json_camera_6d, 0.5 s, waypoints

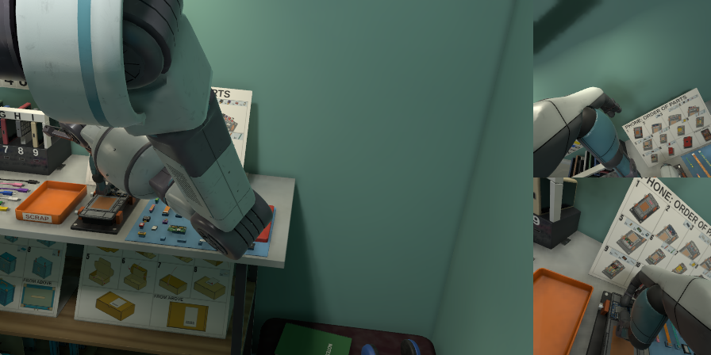R -396 34 1457, -7 91 41, 32 -37 87, 0, tips 22 44 134, 27 73 136, 9 55 81. L -356 -420 1313, -7 91 42, -2 42 -91, 119, tips 22 14 152, 30 -130 154, 6 -130 154. Camera 707, 7 -90 -42
{"right": {"position": [-0.396, 0.034, 1.457], "rotation": [-0.944, -0.199, 0.265, 0.322, -0.371, 0.871], "gripper": 0.000, "thumb": [0.022, 0.044, 0.134], "index": [0.027, 0.073, 0.136], "middle": [0.009, 0.055, 0.081]}, "left": {"position": [-0.356, -0.420, 1.313], "rotation": [0.997, 0.072, 0.009, -0.022, 0.416, -0.909], "gripper": 0.119, "thumb": [0.022, 0.014, 0.152], "index": [0.030, -0.130, 0.154], "middle": [0.006, -0.130, 0.154]}}

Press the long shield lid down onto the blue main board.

{"right": {"position": [-0.395, 0.031, 1.454], "rotation": [-0.944, -0.198, 0.265, 0.323, -0.371, 0.871], "gripper": 0.002, "thumb": [0.022, 0.043, 0.134], "index": [0.027, 0.073, 0.136], "middle": [0.009, 0.055, 0.081]}, "left": {"position": [-0.356, -0.420, 1.313], "rotation": [0.997, 0.073, 0.009, -0.022, 0.416, -0.909], "gripper": 0.119, "thumb": [0.022, 0.014, 0.152], "index": [0.030, -0.130, 0.154], "middle": [0.006, -0.130, 0.154]}}
